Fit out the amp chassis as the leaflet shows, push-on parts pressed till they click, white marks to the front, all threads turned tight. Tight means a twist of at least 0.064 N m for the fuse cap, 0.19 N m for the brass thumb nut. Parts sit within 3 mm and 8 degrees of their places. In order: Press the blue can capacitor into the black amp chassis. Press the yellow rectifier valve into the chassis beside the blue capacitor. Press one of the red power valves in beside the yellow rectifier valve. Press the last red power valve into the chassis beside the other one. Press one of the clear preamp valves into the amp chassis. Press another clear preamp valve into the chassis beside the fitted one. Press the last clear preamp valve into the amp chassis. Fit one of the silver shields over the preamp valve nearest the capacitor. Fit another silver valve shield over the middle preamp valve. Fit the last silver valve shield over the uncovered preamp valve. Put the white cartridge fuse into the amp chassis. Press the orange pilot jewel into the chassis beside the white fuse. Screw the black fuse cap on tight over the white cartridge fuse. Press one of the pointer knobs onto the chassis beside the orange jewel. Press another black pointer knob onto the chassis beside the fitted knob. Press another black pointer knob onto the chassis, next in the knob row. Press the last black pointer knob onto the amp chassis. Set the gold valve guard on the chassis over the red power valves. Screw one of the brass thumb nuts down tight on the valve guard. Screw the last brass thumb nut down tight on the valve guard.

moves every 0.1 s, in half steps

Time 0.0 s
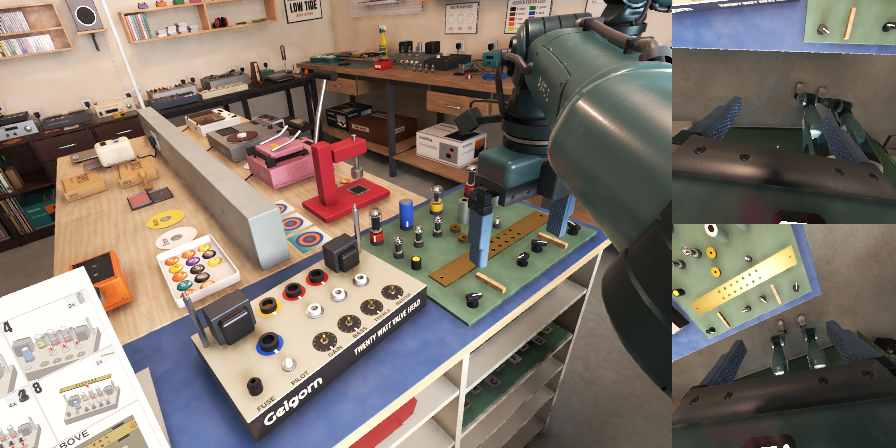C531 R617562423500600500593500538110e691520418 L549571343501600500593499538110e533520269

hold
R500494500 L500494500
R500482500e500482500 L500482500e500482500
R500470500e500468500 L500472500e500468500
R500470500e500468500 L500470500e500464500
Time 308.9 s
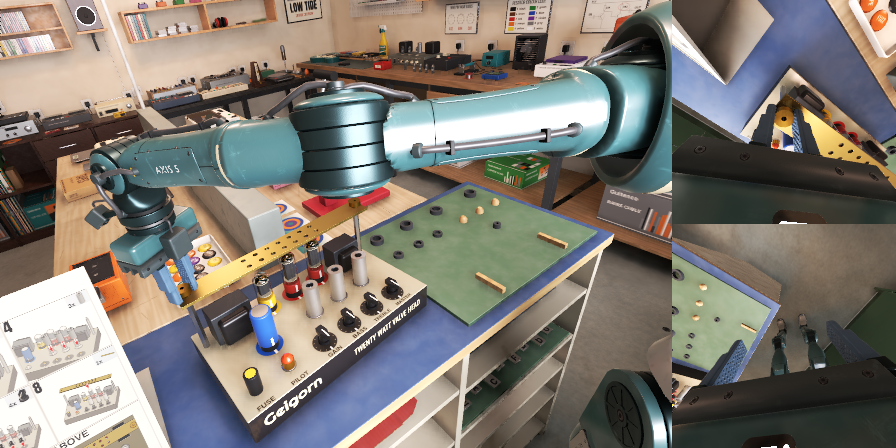C531 R656556438500600500598500478110e714514391 L430591360500600501551499586023e498526329

L502502495500602500500
L502502495500600500500
L502502495500600500500
L502502495498600501500
L502502495498600501500
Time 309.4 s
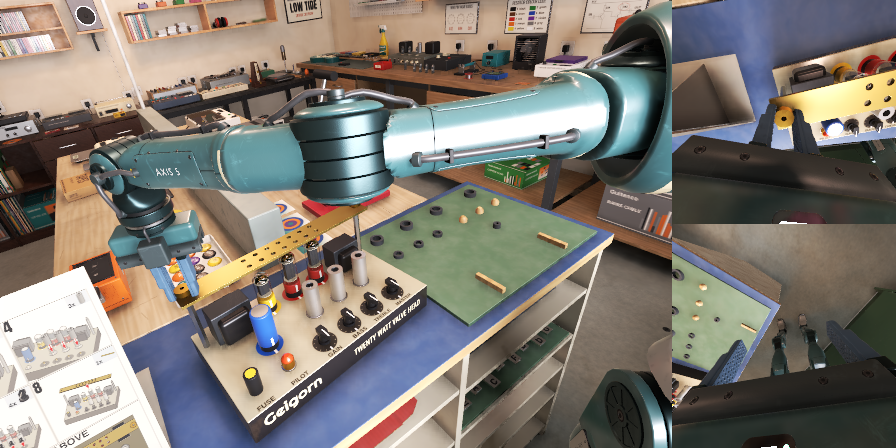C531 R656556438500600500598500478110e714514391 L430591360500600501599500513023e498528329

L502502495500594500500
L502502495500586500500
L502502495500572500500
L502502495500560500500e503494497
L502502495500554500500
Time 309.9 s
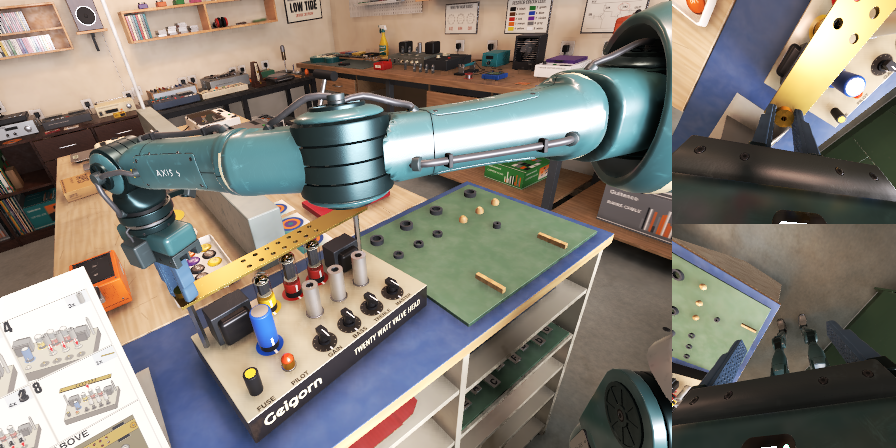C531 R656556438500600500598500478110e714514391 L430591360501600501584500445023e498528329

L502502495498554501500
L502502495498554501500
L502502495500552500500
L502502495500552500500
L502502495500554500500
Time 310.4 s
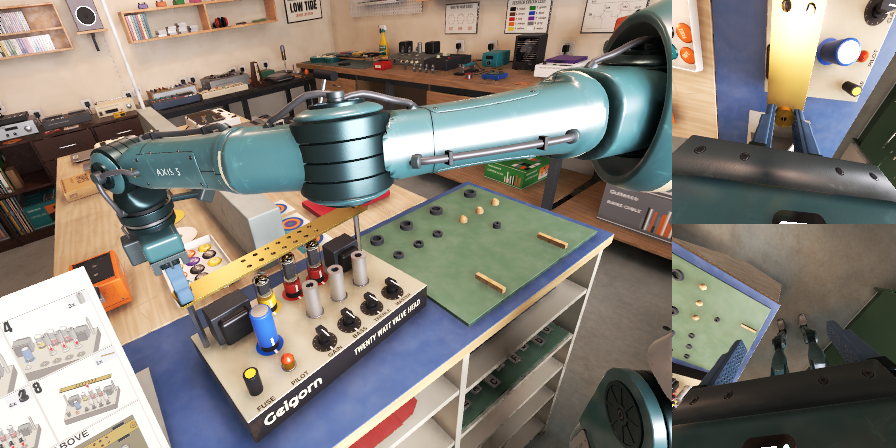C531 R656556438500600500598500478110e714514391 L430591360501600500550500414023e498528329

L502502495500554500500
L502502495501550502500
L502502495501540502500
L502502495500528500500
L502502495500520500500
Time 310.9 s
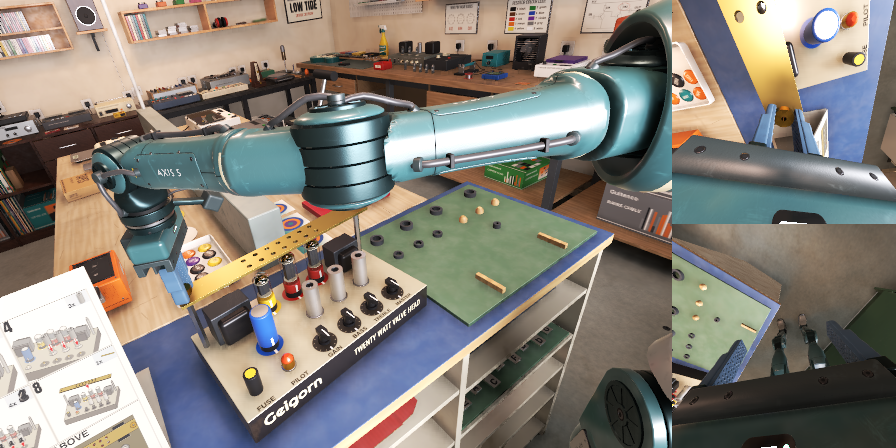C531 R656556438500600500598500478110e714514391 L430591360500600500515500401023e498529328

L502502495500518500500
L502502495500518500500
L502502495500518500500
hold
hold
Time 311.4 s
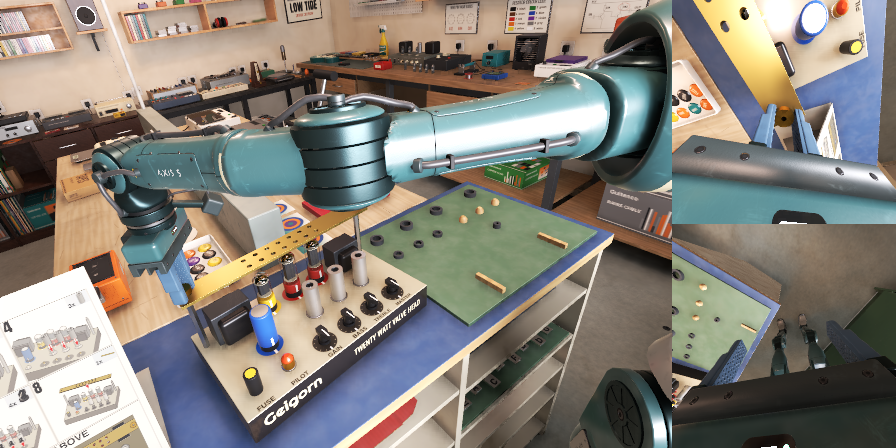C531 R656556438500600500598500478110e714514391 L430591360500600500501500400023e499529328

L502502495500502500500
hold
L500500500500500500500
hold
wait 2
L500502496500486500512
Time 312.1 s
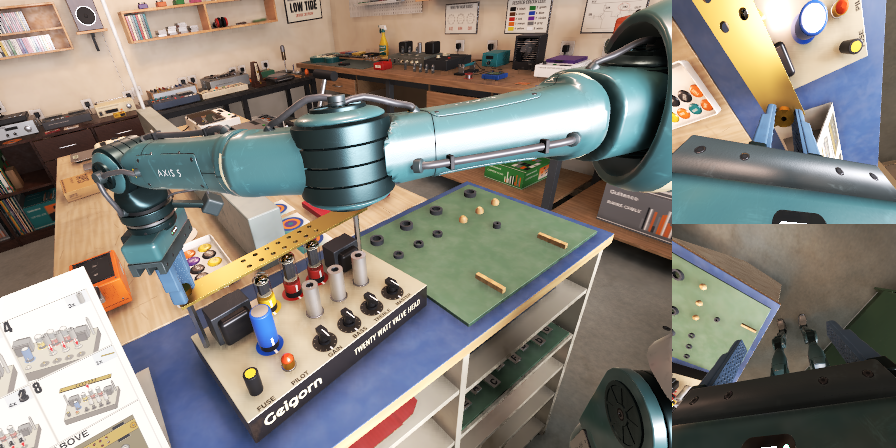C531 R656556438500600500598500478110e714514391 L430591360500600500501500400023e498529328

L502502495500466500500
L501502493499442498500
L501502497499422498500
L501502502500414500500
L501502502500412500500
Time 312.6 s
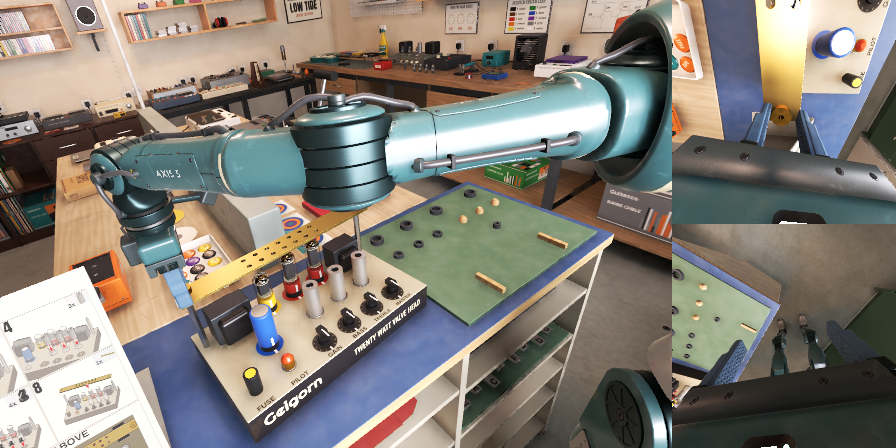C531 R656556437500600500598500478110e714514391 L430591359500600500552500415035e499529328

L500502500500410500500
L498502501502412499500
L501502502502422499500
L501502502500440500478
L501502502500486500500
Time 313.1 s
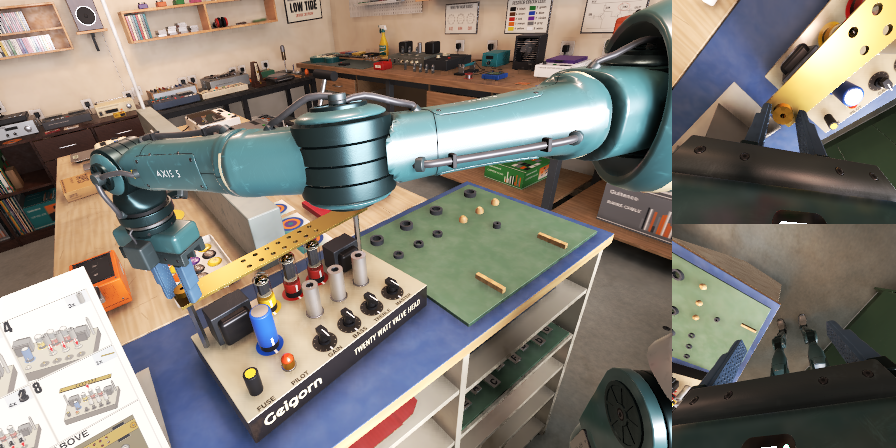C531 R656556437500600500598500478110e714514391 L430591359500600500594500466034e499528328

L499502503500534500500
L504502500500566500500
L504502498500580500500
L504502498500586500500
L506502498500584500500
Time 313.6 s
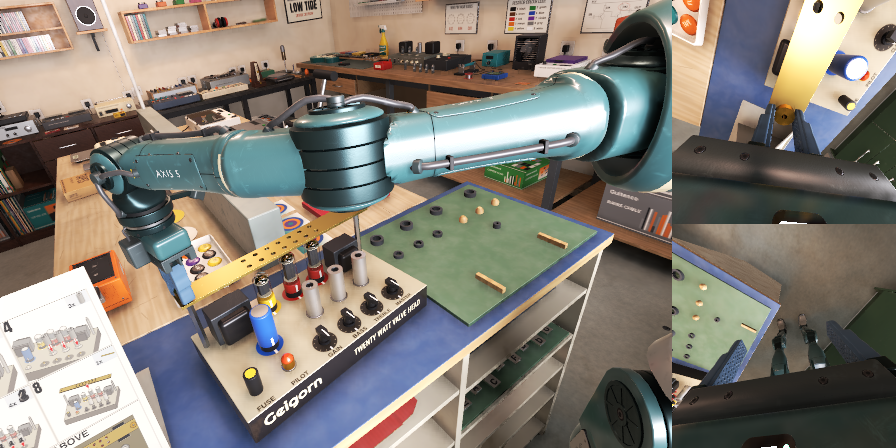C531 R656556438500600500598500478110e714514391 L430591360499600500568500427025e498529328

L506502498499564498500
L506504498499544498500
L502498499500484500500
hold
hold
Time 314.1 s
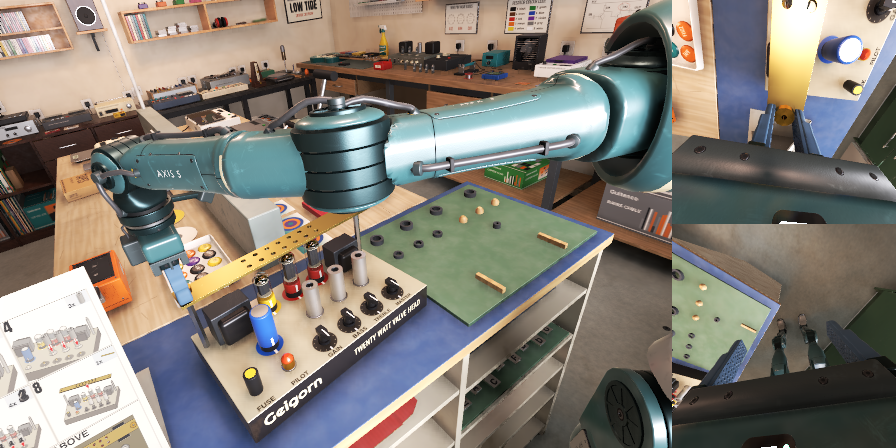C531 R656556438500600500598500478110e714514391 L430591360499600500555500416024e499529328

hold
hold
L499498498500518500500
L499498498500534500500
L499498498500528500500
hold
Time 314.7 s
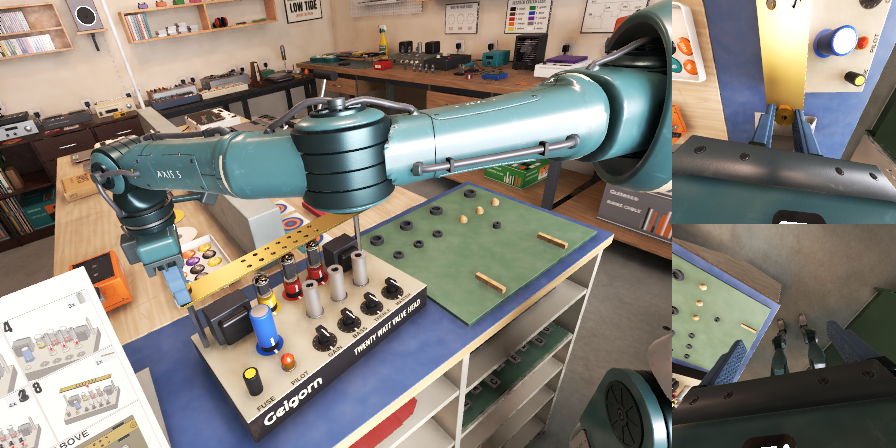C531 R656556438500600500598500478110e714514391 L430591360499600500542500409024e498530328

hold
L501498497500512500500
L499498498500522500500
L501498497500518500500
hold
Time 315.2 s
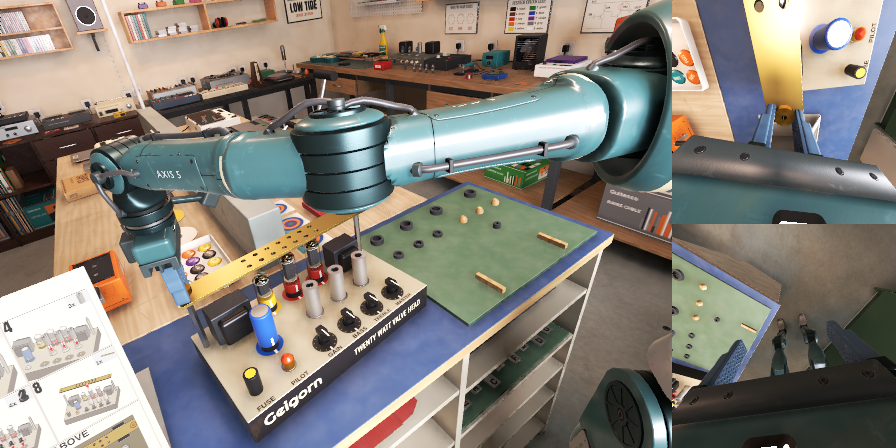C531 R656556438500600500598500478110e714514391 L430591360499600500533500406024e498530328

hold
L501498497500502500510
L501500497500502500509
hold
L498502501
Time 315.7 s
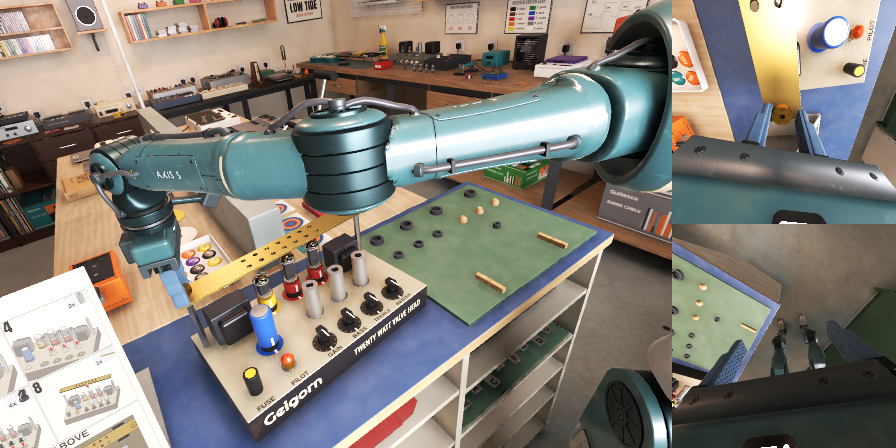C531 R656556437500600500598500478110e714514391 L430591359499600500532500405033e499530328

hold
hold
hold
L500478500
L504454500
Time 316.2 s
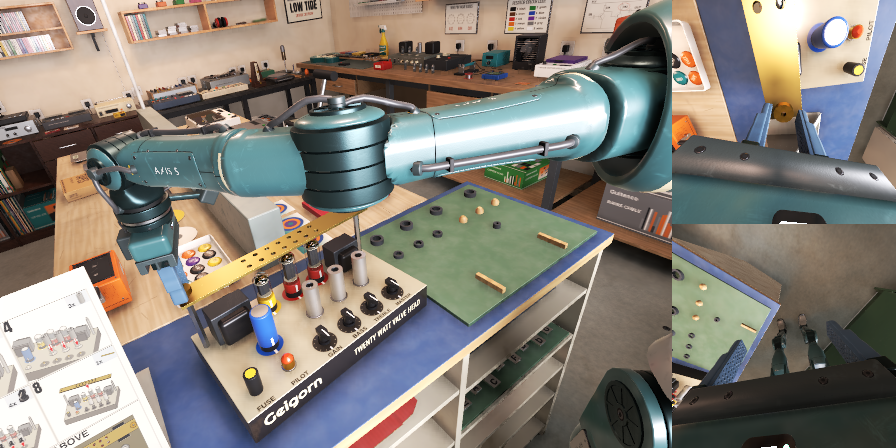C531 R656556438500600500598500478110e714514391 L430588359500600500532500405033e498529328

L523432497
L544420497
L562418493
L570430492
L560456492
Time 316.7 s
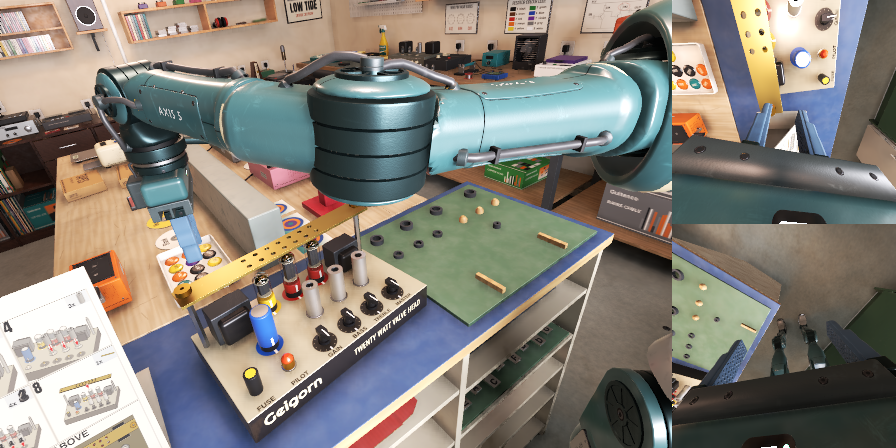C531 R656556437500600500598500478110e714514391 L443569358499600500532500405033e504520315

L542480496
L522496500
hold
hold
L500500500
